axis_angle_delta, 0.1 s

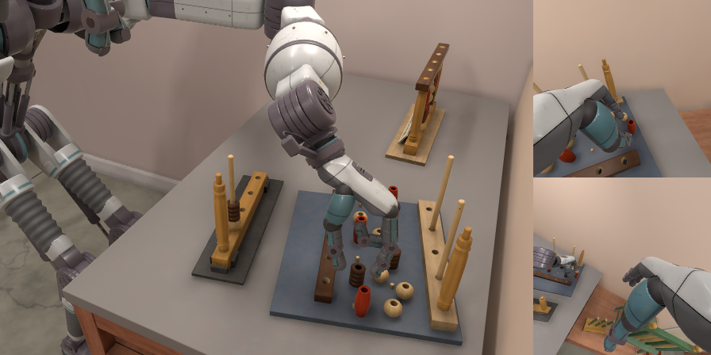R 644 -391 512, 0 0 -100, 100 0 0, 119, tips 21 -14 152, 30 130 154, 6 130 155. L 896 -143 100, 10 -37 -92, -97 -25 0, 20, tips 22 -30 153, 22 -86 155, 9 -54 92. Base. Camera 1012 -674 627, -38 73 -57, 89 46 0

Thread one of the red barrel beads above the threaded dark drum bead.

right position: 0.0 0.0 0.0; thumb: 0.0 0.0 0.0
left position: 0.4 0.0 -0.2; thumb: 0.0 0.0 0.0; index: 0.0 0.0 0.0; middle: 0.0 0.0 0.0
